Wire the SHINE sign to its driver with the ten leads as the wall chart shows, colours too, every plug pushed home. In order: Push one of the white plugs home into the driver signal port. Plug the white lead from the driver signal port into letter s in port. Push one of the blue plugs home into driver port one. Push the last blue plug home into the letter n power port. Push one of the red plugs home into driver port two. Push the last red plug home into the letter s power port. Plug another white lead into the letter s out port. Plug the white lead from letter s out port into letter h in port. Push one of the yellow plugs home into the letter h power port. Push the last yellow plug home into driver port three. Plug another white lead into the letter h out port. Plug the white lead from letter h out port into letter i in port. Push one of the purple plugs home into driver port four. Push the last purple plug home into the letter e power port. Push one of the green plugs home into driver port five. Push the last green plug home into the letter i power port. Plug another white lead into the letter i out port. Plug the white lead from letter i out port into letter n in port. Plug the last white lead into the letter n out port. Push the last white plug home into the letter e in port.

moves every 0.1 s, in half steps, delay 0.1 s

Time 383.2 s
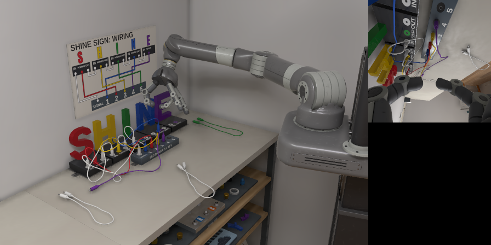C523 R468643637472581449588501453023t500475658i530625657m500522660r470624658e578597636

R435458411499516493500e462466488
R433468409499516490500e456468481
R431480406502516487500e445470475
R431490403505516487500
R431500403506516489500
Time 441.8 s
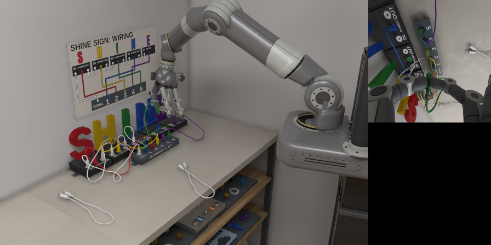C523 R468651638468593482551501414005t500483659i530623658m500511661r470624657e531544571

R418568529485524543500e502544571
R441580551492516527500e495566578
R464568552497508514500
R483552540
R495552521
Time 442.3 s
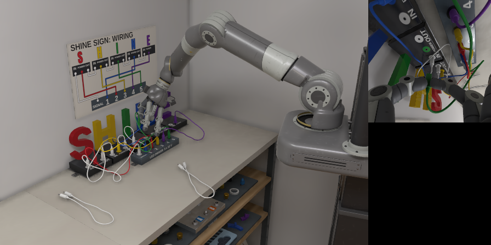C523 R453668648447583480540503408005t500483659i530623658m500511661r470624657e529559587

R500560508
R500554503
R500538500
R501520499
R500506500
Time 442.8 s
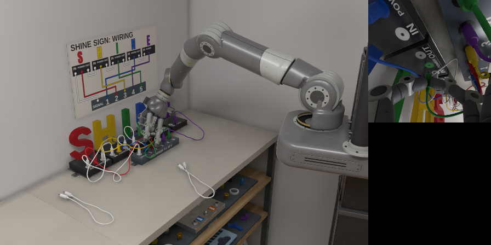C523 R453680649447582481539504408005t500483659i530623658m500511661r470624657e528567591

hold
hold
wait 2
R499508501500500503500
R500514503
R501514501
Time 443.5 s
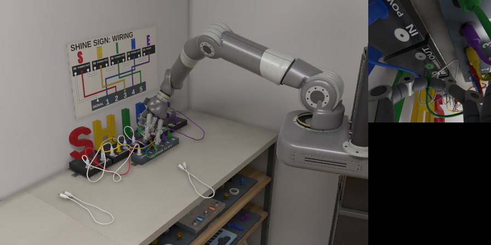C523 R453681649446582481539504408005t500483659i530624658m500511661r470624657e528568591

R500512500
R499512499
R499512501
R499512501
R499512501
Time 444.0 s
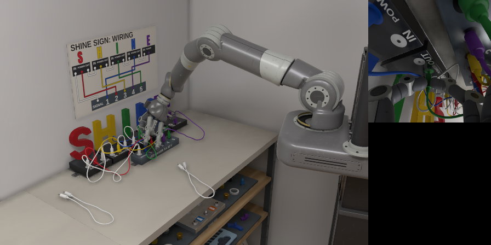C523 R453684649446582480539504408005t500483659i530625657m500511661r470624657e528570592

R499516501
R499518501
hold
hold
R499512501501500501500
R499510501
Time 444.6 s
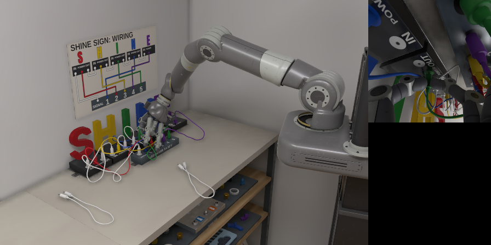C523 R453685649446582480539504408005t500483659i530626656m500511661r470625657e528570592

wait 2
R499508501t500496499i500498502m500500496
R499506501t500494499m500511498
R499504501t500493499m500513498
R499500501i500498501
R499500501t500499500m500503501
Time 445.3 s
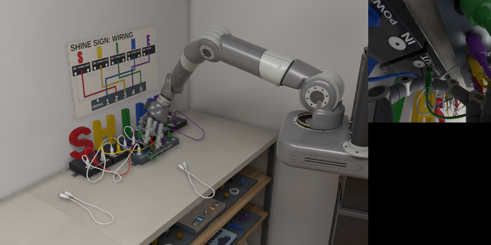C523 R453685649446582480539503408019t500478658i530626656m500520659r470625657e528570592

R499498501501500499500i500498502m500498501
R494490500507500480500i500496503
R489480499513500461500
R486474497518500451500i500502497
R489476497518500451500i500504496
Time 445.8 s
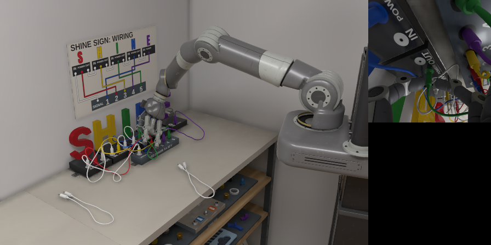C523 R452682649463592485539501408019t500478658i530620660m500520660r470625657e522573583

R494484500511500468500i500504497
hold
hold
hold
hold
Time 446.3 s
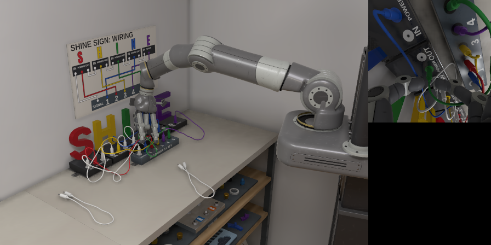C523 R452680649481598492540500408019t500478658i530625657m500520660r470625657e519577580

Rt500502500m500498500
R503498500t500505500m500495500
hold
R500500500t500504500m500495500
R497504500t500504500m500495500
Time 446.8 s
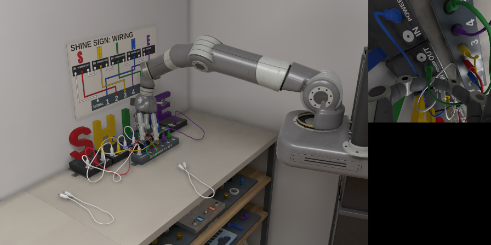C523 R452679649480598492540500408011t500482658i530625657m500516660r470625657e519577580

R497508500m500495500
R499512499500502500500t500504500m500495500
R500516500t500504500m500495500
R500518500t500499500m500500501
R500524500t500502498i500498502m500495497r500498502
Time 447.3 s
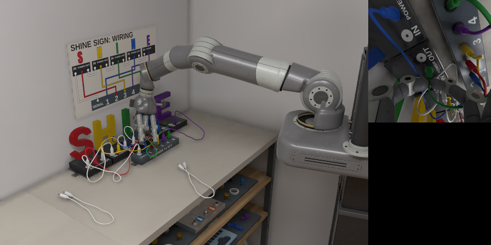C523 R451681649480598492539500408002t500485658i530625657m500511660r470625657e519578580

R500528500i500496504r500496503
R501526499t500503499m500495498
R501526499i500498502r500497503
Rr500497503
R503520500
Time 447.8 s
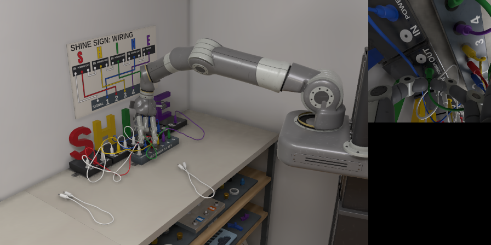C523 R451683649480598492539501408003t500485656i530621660m500511658r470622659e519579581

R503516500r500498502
hold
hold
R503512500t500502500m500496500r500500499
R501510501t500498501i500501499m500502501r500502498
R501508501t500493501i500503497m500509501r500504496
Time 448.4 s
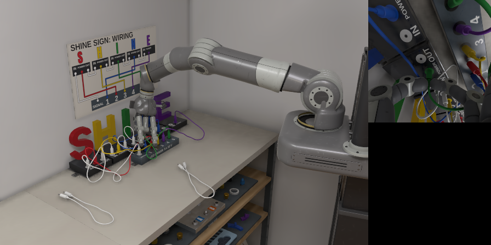C523 R451683649480598492539500408003t500485657i530622660m500511659r470620661e519579581

R501506501t500491501m500511501r500505496
R500504500t500492501i500504496m500511502r500506495
R500494500m500505501r500503497
R503470500t500498500i500505496r500502497
R504442496i500503497r500503497
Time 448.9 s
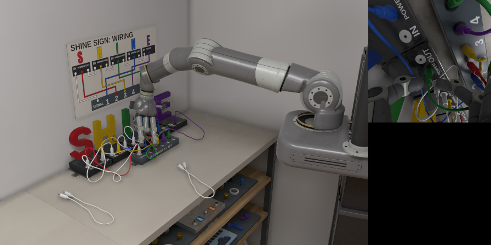C523 R451682649481598492539500408023t500476658i530621660m500522660r470623658e519577580

R506414486i500503497r500503497
R504394475501496499500i500501499r500503497
R500390459502484496500r500503497
R500396443500470494500t500501500
R498406429500460492500
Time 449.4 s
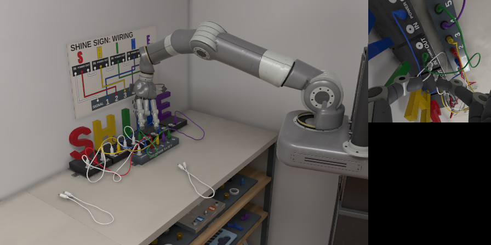C523 R452657642482598491546501411023t500475658i530625657m500522660r470622660e522559571

R494416416502452490500
R493430403503446489500
R491442395503444489500
R488454389505440490500
R488466383508438490500
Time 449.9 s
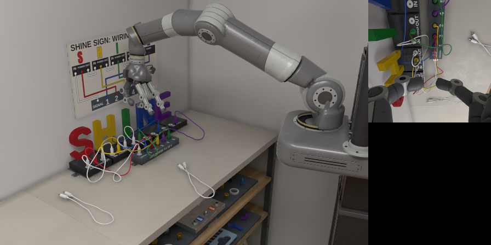C523 R451636617494599489582499443023t500476657i530625657m500522660r470622659e525546556

R487476379508438490500
R486486378509436492500
R486496380510436493500
R486502380510436493500
R486512380510438496500
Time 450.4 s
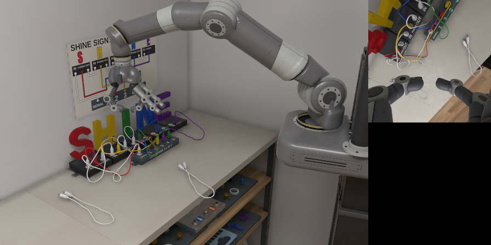C523 R448632585505600499600495500023t500476657i530625657m500522660r470622659e529539537

R486520380510438499500
R486528383510438499500
R485536386511440501500
R485548392510442502500
R486556396508444503500
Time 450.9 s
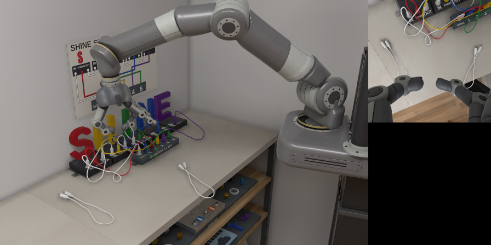C523 R444640552502599512583491556023t500476657i530625657m500522660r470622659e533538520

R485566403507448505500
R484574412507450505500
R485584421505456506500
R486594434505462506500
R487604453503478506500
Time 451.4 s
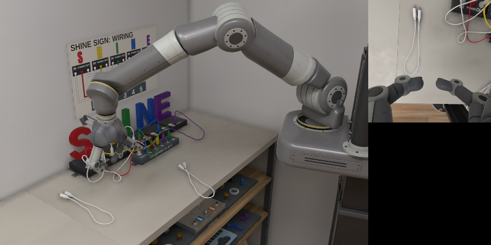C523 R440660528492598518548488587023t500476657i530625657m500522660r470622659e531546509

R486606467500492503500
R489588485
R492560497
R497528503
R501508501499500501500
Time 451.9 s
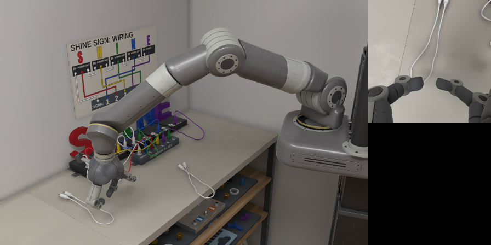C523 R437683522490598518542488590023t500476657i530625657m500522660r470622659e525559506

hold
hold
hold
hold
R500526500
R499552501
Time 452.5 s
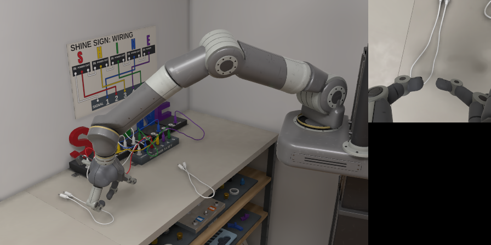C523 R437684522489598517542489590023t500476657i530625657m500522660r470622659e525560507

R499556501
R500540500501500501500
R503524500
R503514500
R510506496
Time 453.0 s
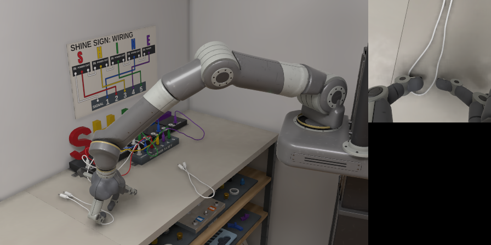C523 R437695522489598518542488590023t500476657i530625657m500522660r470622659e522567506

R523502490
R539498481
R552500474
R558500474
R559500473
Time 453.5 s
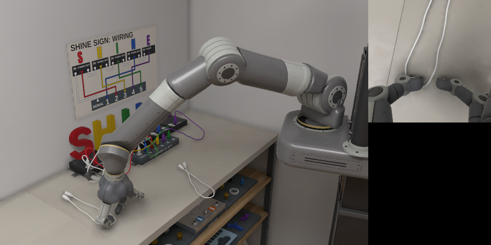C523 R447696517489598518542489590023t500476657i530625657m500522660r470622659e528560501

R559500473
R559500473
R559500473
R559500473t500500501
R558500472
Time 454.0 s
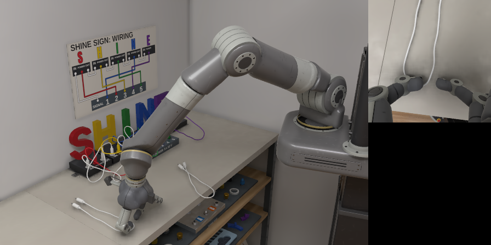C523 R463696510488598518542489590023t500476657i530625657m500522660r470622659e536552494

R551498473
R524496478
R492488483
R482472489
R487456495
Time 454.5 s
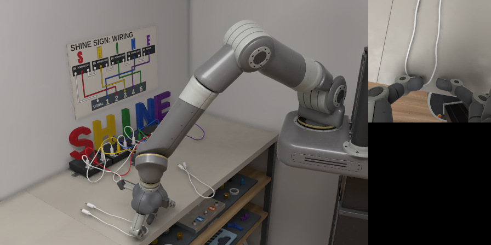C523 R470694503489598518542488590023t500476658i530625657m500522660r470622659e541549490

R481448506
R471452521
R444460543497500500500
R422468560496500501500
R412476570494500503500
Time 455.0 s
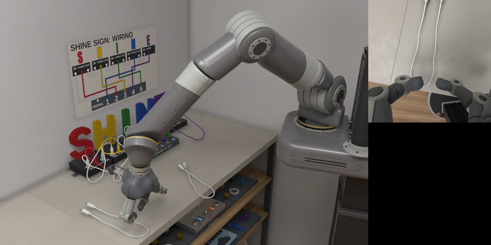C523 R459681509488598517542489590023t500476658i530625657m500522660r470622659e538546498

R410486571494500503500
R410494571
R410498571497500503500
R409506569494500503500
R415512567493500504500
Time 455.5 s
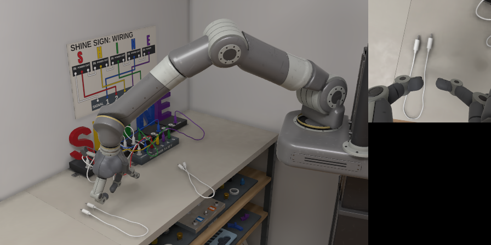C523 R434679529487598513542493590023t500476658i530625657m500522660r470622659e523557514

R435522551
R460524531
R483516511
hold
hold
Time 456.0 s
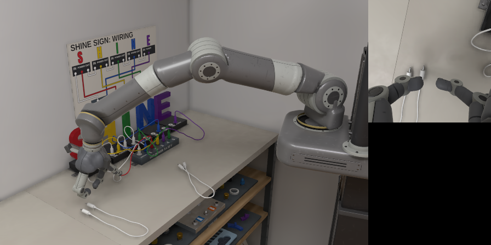C523 R422684538486599511542496591023t500476658i530625657m500522660r470622659e517567521

hold
hold
hold
R505484493511500506500
R509470486523502514500e531466439
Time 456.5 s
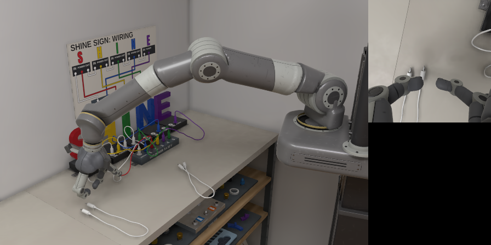C523 R422682538484598513542494590023t500476658i530625657m500522660r470622659e518565519

R514472479532502523500e542466416
R517484480536500527500
R517490480538500527500
R517490477535500530500
R520494474531498537500
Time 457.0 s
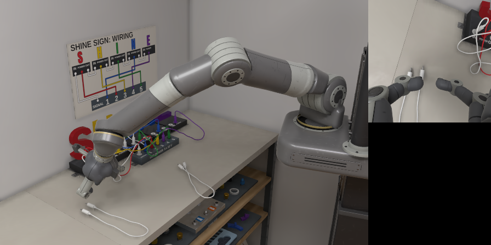C523 R425677533462583541546478586023t500476658i530625657m500522660r470622659e532564491

R522498474528496540500
R521500473526496541500
R514510477517496536500
R508522482506498530500
R503518494502500517500
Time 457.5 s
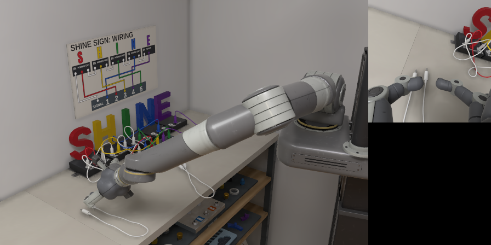C523 R429679527437558551551481584023t500476658i530625657m500522660r470622659e552587463

hold
hold
hold
R504524504
R508546506500498500500e503548494
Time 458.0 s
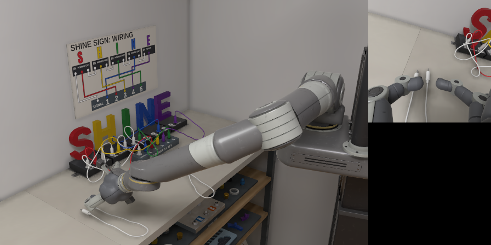C523 R430681527436557552551482584023t500476658i530625657m500522660r470622659e554592462

R508554509e504554496
R505550506e499544501
R501542507
R493528507
R485514511
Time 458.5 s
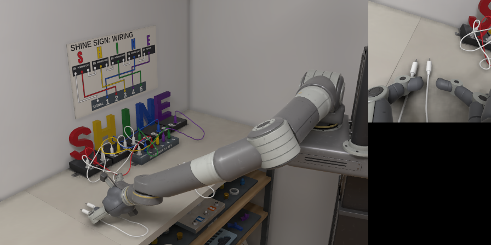C523 R430694529435556551551482584023t500476658i530625657m500522660r470622659e553603462

R481504512
R481502515
R478502515t500499500
R478502515
R479502516t500499500
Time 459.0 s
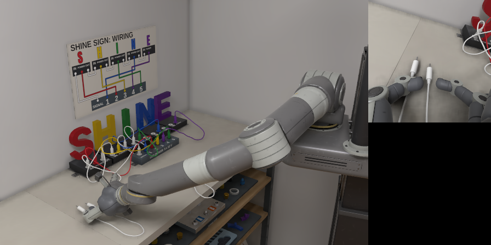C523 R425694532435557551551482584022t500476658i530625657m500522660r470622659e548604466

R485504511t500499500
R493508504
hold
hold
Rt500503501m500496500r500502498
